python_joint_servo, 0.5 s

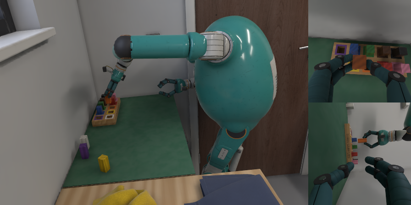R joints -12 11 -23 121 73 -20 -69, 367 -29 888, 75 66 2, -1 -1 100, 23, tips 0 -20 146, 12 19 147, -12 20 147. L joints 96 51 -92 98 -120 75 12, 581 193 937, 49 25 -83, 45 -89 0, 23, tips 0 20 145, 12 -21 146, -12 -20 147. Torso joints 482. Base. Camera -184 1209 1415, 40 -82 -41, -91 -40 -10
right.servo_j([-0.218, 0.200, -0.401, 2.120, 1.278, -0.354, -1.201])
right.gripper.move(0.023)
right.move_thumb(0.000, -0.020, 0.146)
right.move_index(0.012, 0.019, 0.147)
right.move_middle(-0.012, 0.020, 0.147)
left.servo_j([1.667, 0.897, -1.611, 1.709, -2.095, 1.310, 0.210])
left.gripper.move(0.023)
left.move_thumb(0.000, 0.020, 0.145)
left.move_index(0.012, -0.021, 0.146)
left.move_middle(-0.012, -0.020, 0.147)
torso.move(0.482)
base.move(0.000, 0.000, 0.000)

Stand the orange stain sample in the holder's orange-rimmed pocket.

right.servo_j([-0.218, 0.201, -0.400, 2.120, 1.280, -0.354, -1.202])
right.move_thumb(0.000, -0.021, 0.146)
right.move_index(0.012, 0.020, 0.147)
left.servo_j([1.626, 0.770, -1.619, 1.597, -2.137, 1.278, 0.210])
left.gripper.move(0.008)
left.move_thumb(0.000, 0.007, 0.141)
left.move_index(0.012, -0.012, 0.144)
left.move_middle(-0.012, -0.009, 0.143)
